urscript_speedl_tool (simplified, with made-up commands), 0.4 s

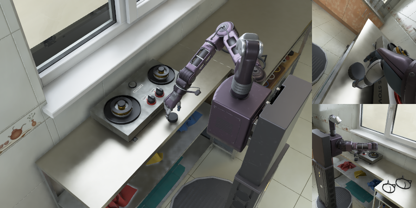R 83 1202 1032, 0 100 0, -74 0 -67, 44, tips 13 0 105, 13 75 105, 5 37 63, -8 34 55, -18 32 50. Base. Camera 1232, 0 74 67, 100 0 0

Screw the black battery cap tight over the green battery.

speedl(in_tool([0.000, 0.001, 0.036, 0.00, 0.00, 0.00]), a=5)
rq_move(124)
set_thumb([0.000, 0.001, -0.002])
set_index([-0.001, 0.011, -0.001])
set_middle([0.000, 0.000, 0.000])
set_ring([0.000, -0.003, 0.000])
set_little([0.000, 0.000, 0.000])
set_base([0.000, 0.000, 0.000])
